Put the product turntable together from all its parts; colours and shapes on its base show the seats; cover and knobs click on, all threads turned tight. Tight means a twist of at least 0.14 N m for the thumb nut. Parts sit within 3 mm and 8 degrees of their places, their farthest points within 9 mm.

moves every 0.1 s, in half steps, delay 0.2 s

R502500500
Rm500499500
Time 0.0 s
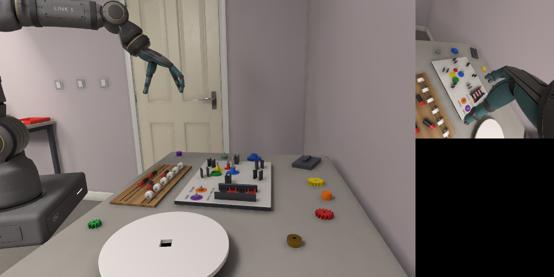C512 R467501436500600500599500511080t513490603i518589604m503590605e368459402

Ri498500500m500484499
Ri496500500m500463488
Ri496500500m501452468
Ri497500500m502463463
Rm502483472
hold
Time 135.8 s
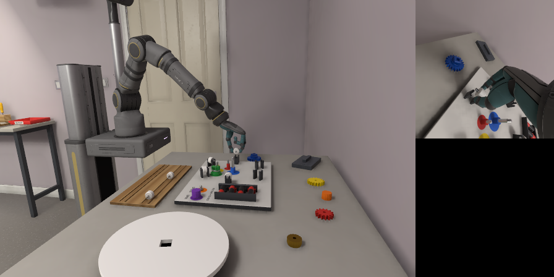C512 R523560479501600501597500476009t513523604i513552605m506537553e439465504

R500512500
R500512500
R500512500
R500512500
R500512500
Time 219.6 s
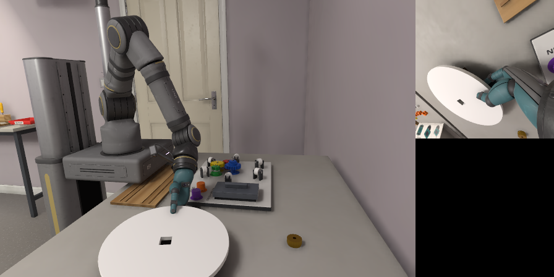C512 R478564378495505400500600505002t513533603i518548604m505548603e449465431

R500466502475500500500
R500462500482500500500t505528484i499491496
R500460498484500502500
R500462500488500501500
R500466500490500500500
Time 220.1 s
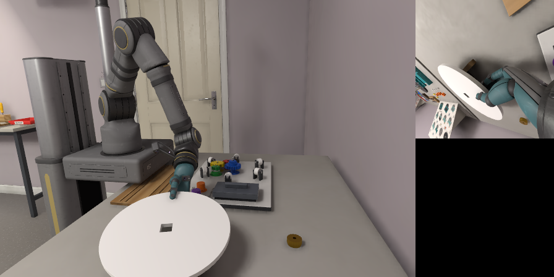C512 R477556378496487401500599487003t513532604i519547603m504548603e451465434

R500476500
hold
hold
hold
R500488502
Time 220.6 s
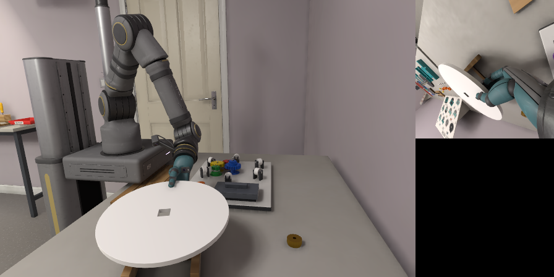C512 R477551378496483401499599483003t514532604i519547603m504548603e450463436

R503476505
R506462517496498501500e483478521
R510458533e482474527
R517466551496496501500
R524482570496494501500
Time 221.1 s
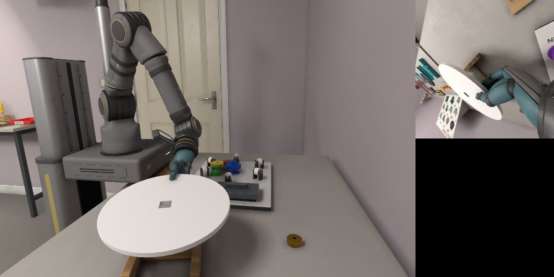C512 R478546381497483402499599483003t514532603i519547603m504548603e447459440

R530494587496492501500
R532500597496490501500t503529484i498492497m500490496
R534500603496490501500
R534500605496490501500
R535500607498490500500e531510519
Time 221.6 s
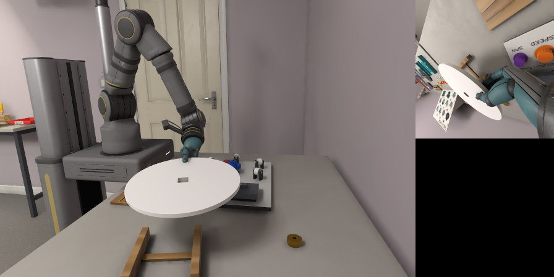C512 R485544401503482402500598482003t514532603i518547603m504548603e450458446

R535500607498490500500e535514518
R535498607496492501500e540518519
R535498607496492501500e545522524
R535500607496490501500e546524528
R534500605496490501500e547526530
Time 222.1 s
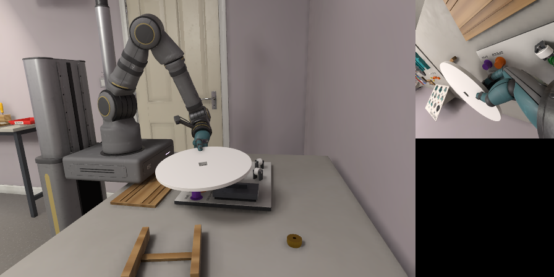C512 R493544426511481402500598481003t514532603i518548603m504548603e459461451

R534500605496490501500e547530534
R534500605496490501500e547532538
R534500605496490501500e546534542
R534500605496490499500e543536547
R533500601496490499500e536536553
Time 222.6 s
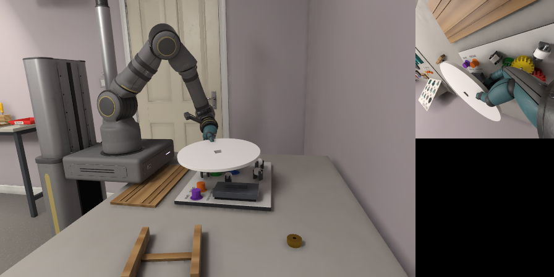C512 R502544451519480404501598480003t514532603i518548603m504548603e469468460

R532504595498490500500e527530566
R527512582498492500500t502529483e522528563
R521522567498494500500e517528562
R515532546e515530552
R509538529498496499500e512530540
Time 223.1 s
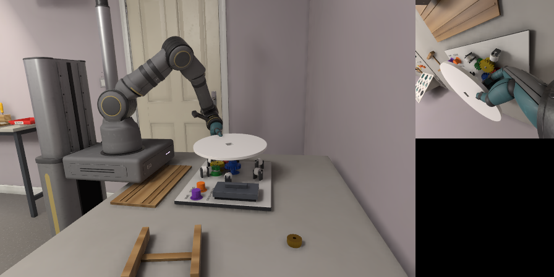C512 R509547473525479405502598479003t513532603i518548603m504548603e476475473

R505538513
R501532504
R500520498
R499510496
hold
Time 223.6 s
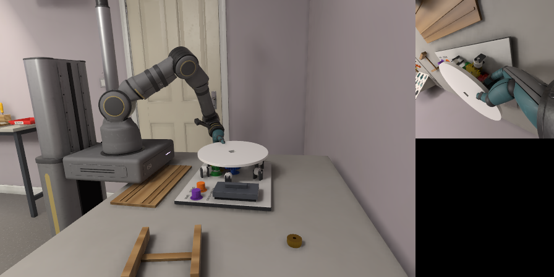C512 R510555477527479406503598479003t513532603i518548603m504548603e479481479

hold
R500498498
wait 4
R499498496
hold
R499496496
hold
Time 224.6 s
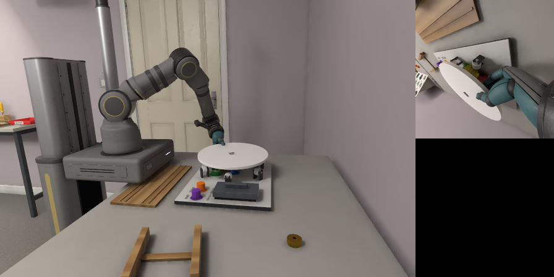C512 R510556477527479406503598479003t513532603i518548603m504548603e479482479

hold
hold
R498496499497498503500
R498496499497496505500
R498506499
